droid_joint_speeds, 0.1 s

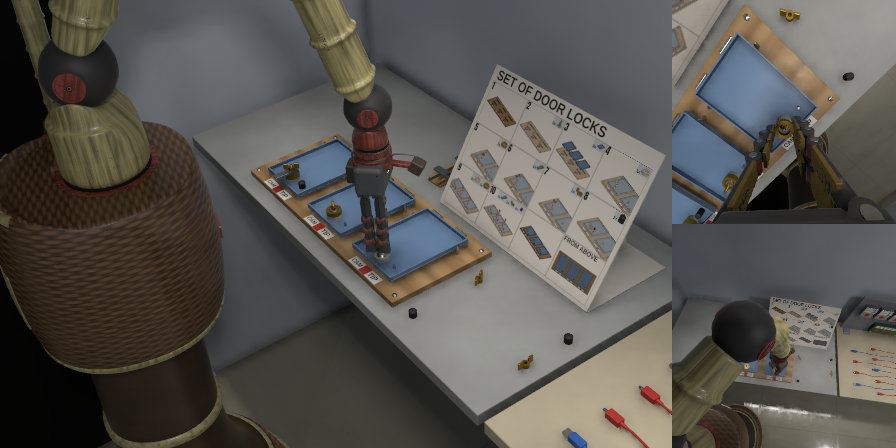R joints 19 21 42 98 1 18 -168, 476 -154 896, 0 0 -100, -53 -85 0, 29. Torso joints 353. Base. Camera 86 -1443 1959, 19 77 -61, 95 -31 -10

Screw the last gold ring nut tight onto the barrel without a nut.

[0.01, 0.10, 0.03, -0.06, -0.02, -0.05, -0.09, 1.00, 0.000, 0.000, 0.000, 0.00]
